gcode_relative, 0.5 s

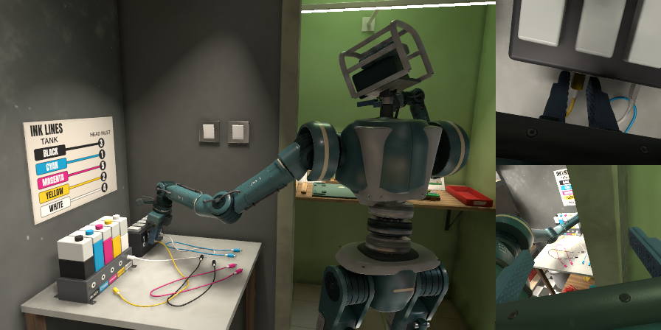R 355 -125 564, -2 99 -14, 100 2 0, 110. L 364 723 53, 11 27 -96, 92 -40 -1, 21. Base. Camera -905 600 570, 97 -18 -18, -19 -98 1

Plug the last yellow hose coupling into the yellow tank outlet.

T2 G91 G1 X-3.6 Y-3.5 Z7.5 A0.0 B0.0 C0.0 S23.6
